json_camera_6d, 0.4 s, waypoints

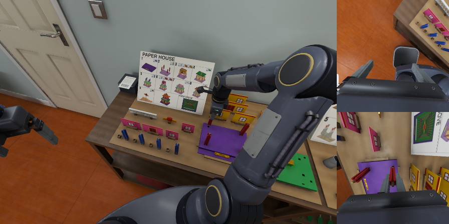R 220 18 754, 0 63 78, 29 -74 60, 15. L -367 88 397, 0 63 78, 96 -22 18, 110. Base. Camera 726, 0 -63 -78
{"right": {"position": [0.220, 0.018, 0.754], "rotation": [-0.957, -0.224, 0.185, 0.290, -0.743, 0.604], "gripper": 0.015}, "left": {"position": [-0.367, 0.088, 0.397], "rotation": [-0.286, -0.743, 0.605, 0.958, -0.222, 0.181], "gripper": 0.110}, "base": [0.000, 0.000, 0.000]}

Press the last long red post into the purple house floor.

{"right": {"position": [0.220, 0.024, 0.762], "rotation": [-0.954, -0.231, 0.193, 0.301, -0.739, 0.603], "gripper": 0.000}, "left": {"position": [-0.367, 0.088, 0.398], "rotation": [-0.286, -0.744, 0.604, 0.958, -0.222, 0.181], "gripper": 0.110}, "base": [0.000, 0.000, 0.000]}
